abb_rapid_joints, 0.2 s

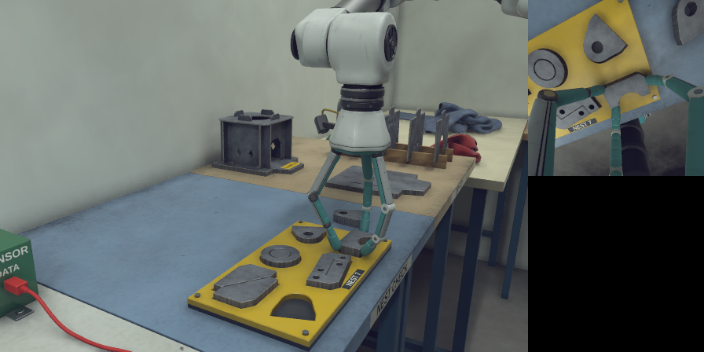R joints 111 42 -120 130 -90 68 53, 325 -108 888, -1 0 -100, -85 -53 1, 57, tips 0 -26 199, 50 30 200, -18 10 200. Torso joints 345. Base. Camera 153 537 1185, 43 -86 -28, -89 -45 0
MoveAbsJ [110.7,41.5,-120.1,129.9,-90.3,67.9,52.8], vmax, fine, tool0;
g_MoveTo 57.0;
Set_thumb [0.0,-26.0,199.2];
Set_index [50.1,29.5,199.9];
Set_middle [-17.8,10.3,200.5];
Set_torso [344.6];
Set_base [0.0,0.0,0.0];

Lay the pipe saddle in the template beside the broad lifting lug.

MoveAbsJ [110.8,41.4,-120.0,129.9,-90.2,68.0,52.9], vmax, fine, tool0;
g_MoveTo 38.9;
Set_thumb [0.0,-25.1,197.5];
Set_index [46.6,26.8,199.7];
Set_middle [-14.6,6.9,198.0];
Set_base [0.1,-0.2,0.0];
